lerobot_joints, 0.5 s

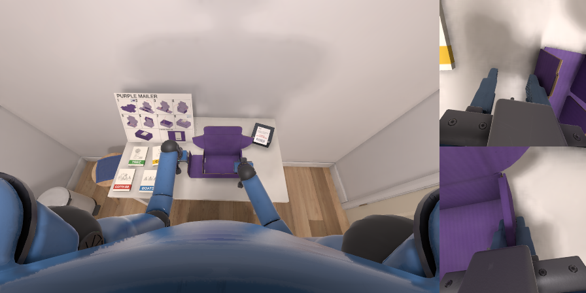R joints -20 -7 88 -16 -47 26, 500 -108 830, 61 2 -79, 3 -100 0, 13. L joints 2 4 86 3 -79 -1, 497 220 835, 18 -5 -98, 2 -100 5, 46. Torso joints 789. Base. Camera 97 1 1699, 50 1 -86, 3 -100 0
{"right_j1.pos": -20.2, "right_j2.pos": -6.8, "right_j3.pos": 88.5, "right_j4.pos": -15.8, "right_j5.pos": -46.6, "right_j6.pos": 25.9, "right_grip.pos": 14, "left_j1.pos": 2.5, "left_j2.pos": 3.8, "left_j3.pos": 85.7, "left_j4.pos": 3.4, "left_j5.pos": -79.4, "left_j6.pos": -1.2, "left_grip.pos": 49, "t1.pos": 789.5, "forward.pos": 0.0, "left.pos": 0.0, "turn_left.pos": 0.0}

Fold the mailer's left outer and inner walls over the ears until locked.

{"right_j1.pos": -20.2, "right_j2.pos": -6.8, "right_j3.pos": 88.5, "right_j4.pos": -15.7, "right_j5.pos": -46.5, "right_j6.pos": 25.8, "right_grip.pos": 10, "left_j1.pos": 1.2, "left_j2.pos": 2.0, "left_j3.pos": 92.3, "left_j4.pos": 7.7, "left_j5.pos": -82.1, "left_j6.pos": 1.0, "left_grip.pos": 49, "t1.pos": 789.4, "forward.pos": 0.0, "left.pos": 0.2, "turn_left.pos": 0.0}
